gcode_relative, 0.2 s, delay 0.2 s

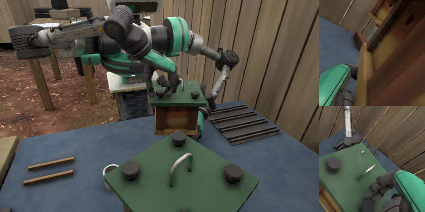R 508 -11 257, 1 0 -100, -3 100 0, 31, tips 15 24 125, 24 70 126, 6 70 126, -10 40 66, -21 39 59. L 474 63 57, 0 -95 -30, -100 0 0, 78, tips 15 2 124, 24 -91 125, 6 -91 126, -10 -43 56, -22 -42 51. Base. Camera 994 -168 513, -82 26 -51, 30 95 0

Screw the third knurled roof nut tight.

T1 G91 G1 X-0.6 Y0.4 Z-0.4 A0.3 B0.0 C18.7 S31.0
T2 G91 G1 X0.0 Y0.0 Z0.0 A0.0 B0.0 C0.0 S63.5
